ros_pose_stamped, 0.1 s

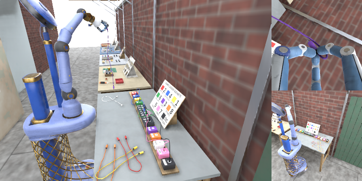R 388 349 1596, 74 54 -40, 41 11 90, 3, tips 0 -11 129, 10 4 135, -6 1 132. Base. Camera 344 -1199 1618, 17 91 -38, 98 -19 -2
pose: {position: {x: 0.3883, y: 0.3492, z: 1.5957}, orientation: {x: 0.436, y: 0.715, z: 0.506, w: 0.207}}
gripper: {position: 0.0027}
thumb: {thumb_x: 0.0000, thumb_y: -0.0110, thumb_z: 0.1292}
index: {index_x: 0.0104, index_y: 0.0038, index_z: 0.1352}
middle: {middle_x: -0.0060, middle_y: 0.0006, middle_z: 0.1324}
base: {forward: 0.0000, left: 0.0000, turn_left: 0.000}

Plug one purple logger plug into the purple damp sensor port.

pose: {position: {x: 0.3882, y: 0.3492, z: 1.5958}, orientation: {x: 0.436, y: 0.715, z: 0.506, w: 0.207}}
gripper: {position: 0.0042}
thumb: {thumb_x: 0.0000, thumb_y: -0.0029, thumb_z: 0.1245}
index: {index_x: -0.0111, index_y: -0.0065, index_z: 0.1153}
middle: {middle_x: 0.0129, middle_y: -0.0074, middle_z: 0.1160}
base: {forward: -0.0001, left: -0.0001, turn_left: 0.000}
